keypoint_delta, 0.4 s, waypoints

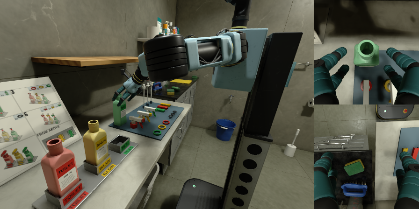R 237 122 1151, 0 100 0, -43 0 -90, 112, tips 19 -66 131, 19 66 131, -19 66 131, -19 -66 131. L -168 225 692, -59 77 25, 40 0 92, 68, tips 19 42 131, 19 -42 131, -19 -42 131, -19 42 131. Base. Camera 376, 1 34 94, 100 -4 0

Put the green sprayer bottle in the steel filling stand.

R500500500 L485544507497500496501500504t500501500i500500500m500500500r500501500
